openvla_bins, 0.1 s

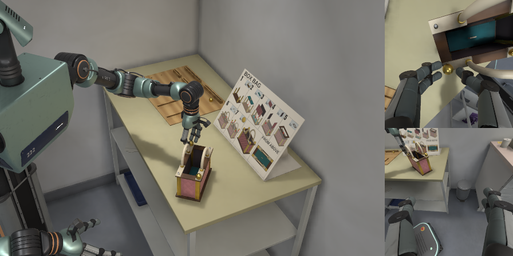R -254 326 1250, 73 11 68, 53 54 -66, 126, tips 0 -75 146, 12 74 147, -12 74 147. L -7 53 1720, -2 79 62, -54 51 -67, 26, tips 0 22 146, 12 -21 147, -12 -21 147. Base. Camera 1251, 1 -78 -62

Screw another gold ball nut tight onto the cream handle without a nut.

128 128 128 128 128 128 255 128 128 128 128 128 128 128 128 128 128 128 128 128 128 128 40 128 125 128 128 132 128 128 132 128 128 128 128
